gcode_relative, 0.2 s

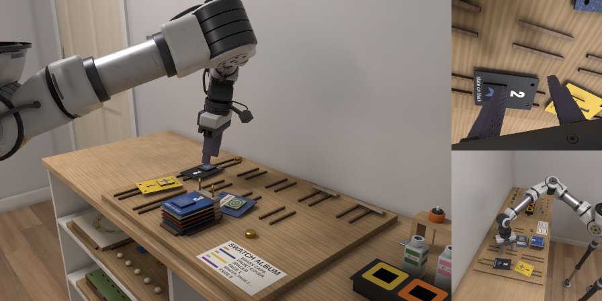R 741 141 92, -10 15 -98, -86 -50 1, 50. Base. Camera 127 -674 448, 60 73 -32, 77 -64 -2

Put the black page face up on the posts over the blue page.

G91 G1 X25.1 Y29.8 Z-11.2 A-5.3 B-2.6 C-12.6 S49.8
